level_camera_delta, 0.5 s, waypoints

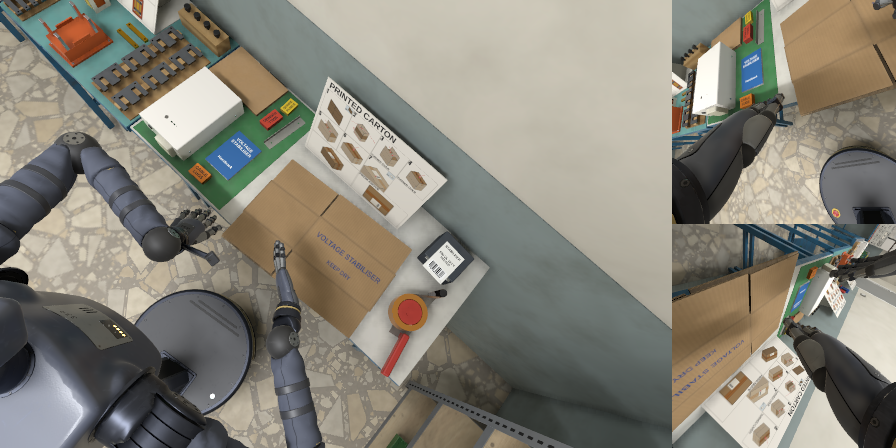R 51 954 157, 70 33 64, -72 28 64, 29, tips 55 104 75, 27 141 100, 5 153 102, -18 145 97, -39 122 87. L -254 994 211, -16 95 -26, -27 -29 -92, 29, tips 55 -104 74, 27 -142 100, 5 -154 102, -17 -145 97, -40 -123 85. Base. Camera 1969, 12 95 28, 99 -13 0

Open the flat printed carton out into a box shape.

R528551488464568577500t499500500i500502497m500500500l500502498 L489584437511564487500t499500500i500497497m500501499r500500500l500499500 B500500501
